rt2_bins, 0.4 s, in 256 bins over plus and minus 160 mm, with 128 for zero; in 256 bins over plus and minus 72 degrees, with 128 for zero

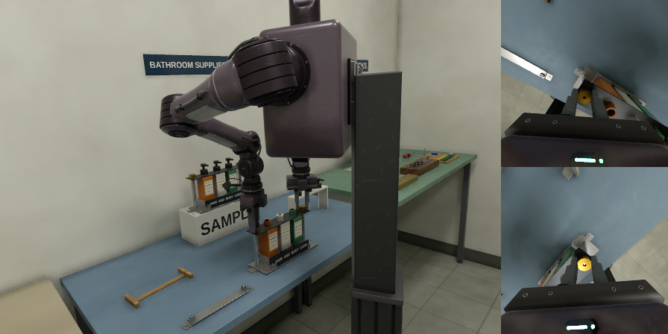R 178 -371 152, 0 1 -100, -92 -38 0, 24. L 280 -142 152, 0 1 -100, 4 -100 -1, 24. Base. Camera -142 786 589, 40 -89 -22, -91 -40 -7

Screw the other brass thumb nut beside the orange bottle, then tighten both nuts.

0 128 128 128 128 129 46 213 128 127 128 127 128 46 213 128 128 128
